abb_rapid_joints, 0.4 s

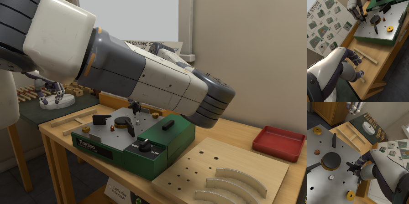R joints 54 39 -55 92 87 -70 -41, 554 -120 896, 1 2 -100, 17 99 2, 2, tips 15 38 124, 23 55 126, 7 55 125, -10 43 56, -22 42 51. L joints 89 70 -105 131 64 -43 25, 430 185 917, -1 0 -100, -71 70 0, 24, tips 15 -28 124, 24 -67 125, 6 -67 125, -10 -40 66, -22 -39 60. Torso joints 690. Base. Camera -119 -509 1186, 85 40 -34, 41 -91 -3
T_ROB_R: MoveAbsJ [54.3,39.0,-54.8,91.5,87.1,-70.2,-41.1], vmax, fine, tool0;
T_ROB_R: g_MoveTo 1.7;
T_ROB_R: Set_thumb [15.2,38.4,124.2];
T_ROB_R: Set_index [23.2,54.7,125.7];
T_ROB_R: Set_middle [7.2,55.5,124.7];
T_ROB_R: Set_ring [-10.0,43.1,55.8];
T_ROB_R: Set_little [-21.9,41.8,50.9];
T_ROB_L: MoveAbsJ [88.9,69.8,-105.2,131.0,64.1,-43.5,25.4], vmax, fine, tool0;
T_ROB_L: g_MoveTo 24.1;
T_ROB_L: Set_thumb [15.4,-27.6,124.1];
T_ROB_L: Set_index [24.1,-66.5,125.0];
T_ROB_L: Set_middle [6.4,-66.8,125.2];
T_ROB_L: Set_ring [-10.1,-40.4,66.2];
T_ROB_L: Set_little [-21.7,-39.2,59.8];
Set_torso [689.9];
Set_base [0.0,0.0,0.0];

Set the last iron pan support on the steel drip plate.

T_ROB_R: MoveAbsJ [53.3,38.6,-54.2,89.5,88.8,-70.0,-41.5], vmax, fine, tool0;
T_ROB_R: g_MoveTo 0.0;
T_ROB_R: Set_thumb [17.1,58.5,116.1];
T_ROB_R: Set_index [21.1,44.5,121.7];
T_ROB_R: Set_middle [6.0,47.6,121.2];
T_ROB_R: Set_ring [-10.1,43.4,55.7];
T_ROB_R: Set_little [-21.2,41.0,51.6];
T_ROB_L: MoveAbsJ [88.9,69.9,-105.2,131.0,64.1,-43.5,25.4], vmax, fine, tool0;
T_ROB_L: Set_thumb [15.9,-27.4,123.8];
T_ROB_L: Set_index [24.1,-66.6,125.0];
T_ROB_L: Set_middle [6.4,-66.1,125.6];
T_ROB_L: Set_little [-21.5,-39.2,59.9];
Set_base [0.0,0.1,0.0];
